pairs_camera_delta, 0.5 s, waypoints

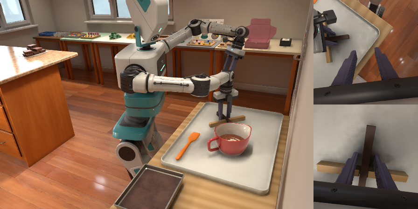R 389 78 1464, 7 89 44, 96 -18 23, 38. L 417 -177 1531, -27 90 34, -28 -41 87, 44. Base. Camera 762, -7 -90 -44

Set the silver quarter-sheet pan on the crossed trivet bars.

R: position x=-11 y=-43 z=-54 rotation rx=+0.1 ry=-1.4 rz=-1.8 grip=-10 | L: position x=-1 y=+2 z=-2 rotation rx=+0.0 ry=-0.1 rz=-0.4 | base forward=+0 left=+0 turn_left=+0.0
